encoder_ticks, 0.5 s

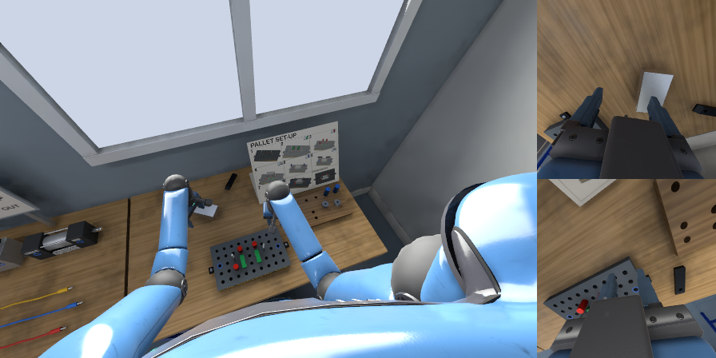R joints -11 2 100 1 -102 26, 438 -143 92, 0 1 -100, -26 -97 -1, 37. L joints -6 20 73 0 -94 61, 557 167 83, -1 0 -100, 83 -56 0, 81. Torso joints 845. Base. Camera 100 -19 901, 55 -16 -82, -27 -96 0
1921,2065,3186,2055,892,2347,37,1982,2280,2884,2048,976,2747,81,845,0,0,2048

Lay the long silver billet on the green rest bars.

2116,2129,3121,2046,893,2253,37,1946,2389,2691,2048,1063,2834,81,845,0,0,2048
